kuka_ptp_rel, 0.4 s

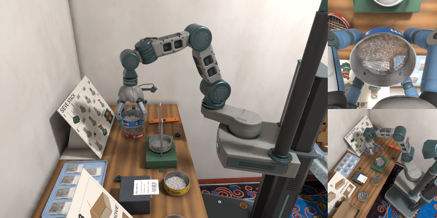R joints 24 -51 18 95 0 67 -33, 562 114 1011, 1 0 -100, 50 87 0, 96, tips 0 -56 157, 58 0 157, 0 59 157, -57 0 157. Torso joints 592. Base. Camera 264 956 1529, 16 -87 -47, -98 -19 2

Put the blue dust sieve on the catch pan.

PTP_REL {A1 3.07, A2 -7.43, A3 -14.37, A4 2.64, A5 -0.08, A6 11.75, A7 4.43}
GRIP(81.5)
SET_middle({middle_x 1.0, middle_y 1.0, middle_z 1.0})
SET_ring({ring_x -1.0, ring_y 0.0, ring_z 1.0})
